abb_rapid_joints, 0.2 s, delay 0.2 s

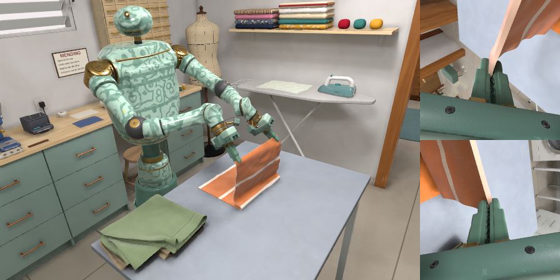R joints 57 10 -57 73 45 -92 -7, 634 -80 1041, 62 -5 -78, 78 -7 62, 3. L joints 59 12 -59 64 37 -95 -14, 664 181 1030, 61 34 -72, -78 7 -63, 3. Torso joints 457. Base. Camera 1183 -884 1598, -58 69 -43, 78 63 -5
T_ROB_R: MoveAbsJ [57.2,9.9,-56.9,73.4,44.9,-92.5,-7.4], vmax, fine, tool0;
T_ROB_R: g_MoveTo 2.7;
T_ROB_L: MoveAbsJ [59.4,12.0,-58.8,63.5,37.3,-94.7,-14.4], vmax, fine, tool0;
T_ROB_L: g_MoveTo 3.1;
Set_torso [456.9];
Set_base [0.0,0.0,0.0];

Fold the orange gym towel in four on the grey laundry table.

T_ROB_R: MoveAbsJ [63.0,5.8,-56.1,59.6,46.0,-85.6,-15.2], vmax, fine, tool0;
T_ROB_R: g_MoveTo 2.5;
T_ROB_L: MoveAbsJ [67.2,3.9,-60.1,43.0,35.6,-84.8,-21.5], vmax, fine, tool0;
T_ROB_L: g_MoveTo 0.4;
Set_base [-0.1,0.0,0.0];
